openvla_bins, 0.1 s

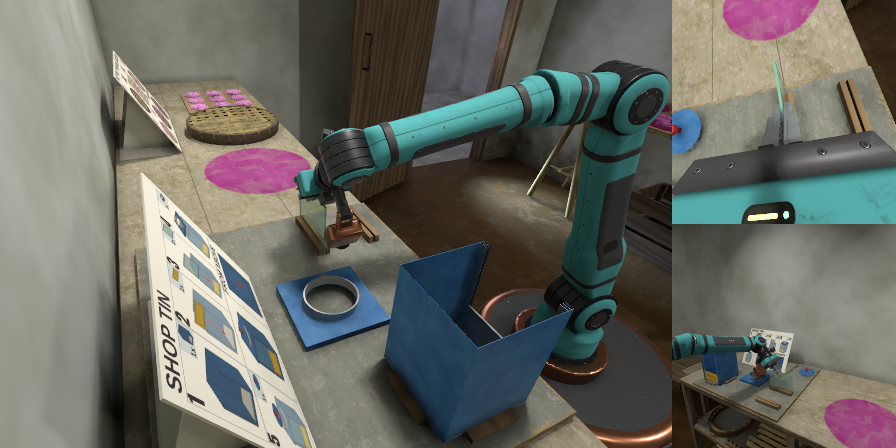R -56 -65 894, -34 23 91, 90 -20 38, 3. Camera 565, 5 -84 -55

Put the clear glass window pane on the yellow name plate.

129 119 122 128 128 128 0
